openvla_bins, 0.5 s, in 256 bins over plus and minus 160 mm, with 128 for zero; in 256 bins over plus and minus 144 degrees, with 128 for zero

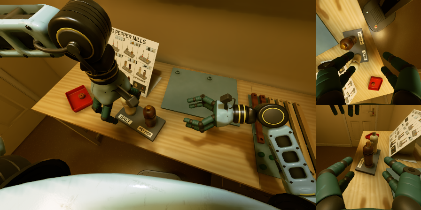R 117 28 455, -89 0 45, 26 -82 52, 65, tips 19 -41 131, 19 41 131, -19 40 131, -19 -41 131. L -108 9 372, 0 53 85, -68 62 -39, 59, tips 19 38 131, 19 -38 131, -19 -38 131, -19 38 131. Base. Camera 607, 0 -54 -84

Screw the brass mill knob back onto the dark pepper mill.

done
